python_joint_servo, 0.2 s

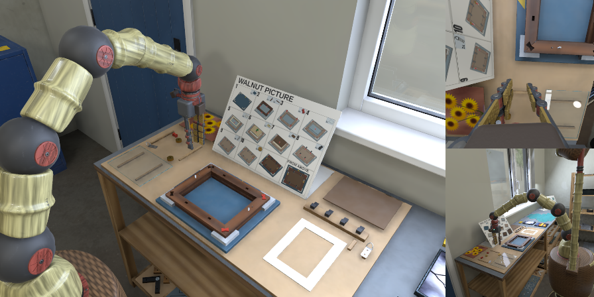R joints -13 25 22 74 -1 59 100, 680 148 879, 0 -1 -100, -100 -7 1, 34. Torso joints 80. Camera -37 -628 1597, 61 54 -58, 66 -75 -2
arm.servo_j([-0.228, 0.433, 0.390, 1.283, -0.012, 1.037, 1.740])
arm.gripper.move(0.034)
torso.move(0.080)

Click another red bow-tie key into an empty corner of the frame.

arm.servo_j([-0.286, 0.560, 0.334, 1.139, -0.005, 1.107, 1.654])
